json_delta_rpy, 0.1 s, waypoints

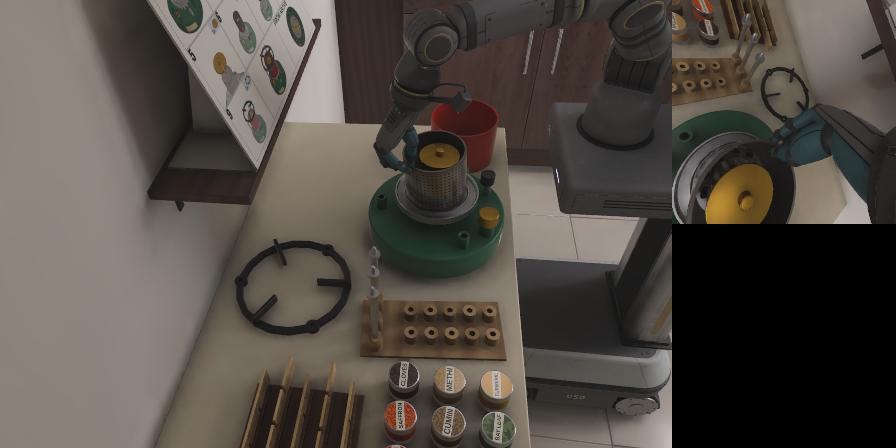R 472 305 196, -27 -20 -94, 82 47 -33, 0, tips 13 33 104, 23 41 105, 5 43 105. Base. Camera 427 1001 775, 17 -68 -71, -98 -16 -9

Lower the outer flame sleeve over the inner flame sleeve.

{"arm": {"position": {"x": 1.6, "y": 1.0, "z": -1.9}, "rotation": {"roll": 0.2, "pitch": -0.3, "yaw": 0.0}, "thumb": {"thumb_x": 4.6, "thumb_y": 24.2, "thumb_z": -12.1}, "index": {"index_x": -6.1, "index_y": -10.3, "index_z": -5.2}, "middle": {"middle_x": -0.5, "middle_y": -11.5, "middle_z": -6.3}}, "base": {"forward": 0.0, "left": -0.9, "turn_left": 0.0}}
